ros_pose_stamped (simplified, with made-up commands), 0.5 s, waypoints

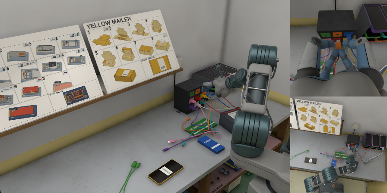R -256 -592 149, -9 -78 -62, -68 50 -54, 22, tips 0 -30 158, 30 0 157, 0 11 156, -9 0 156. Base. Camera 886 218 854, -57 -67 -47, -76 66 -1
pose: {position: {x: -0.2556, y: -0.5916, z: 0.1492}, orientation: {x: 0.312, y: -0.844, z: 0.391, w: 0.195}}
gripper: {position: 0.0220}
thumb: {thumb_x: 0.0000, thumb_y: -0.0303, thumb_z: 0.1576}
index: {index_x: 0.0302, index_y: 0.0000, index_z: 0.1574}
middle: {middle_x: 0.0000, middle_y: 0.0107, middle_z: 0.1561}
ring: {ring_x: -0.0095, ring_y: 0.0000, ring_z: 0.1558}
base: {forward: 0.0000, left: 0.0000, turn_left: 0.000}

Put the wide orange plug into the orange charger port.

pose: {position: {x: -0.2541, y: -0.5987, z: 0.1426}, orientation: {x: 0.318, y: -0.838, z: 0.397, w: 0.196}}
gripper: {position: 0.0069}
thumb: {thumb_x: 0.0000, thumb_y: -0.0300, thumb_z: 0.1575}
index: {index_x: 0.0305, index_y: 0.0000, index_z: 0.1575}
middle: {middle_x: 0.0000, middle_y: -0.0064, middle_z: 0.1452}
ring: {ring_x: 0.0063, ring_y: 0.0000, ring_z: 0.1459}
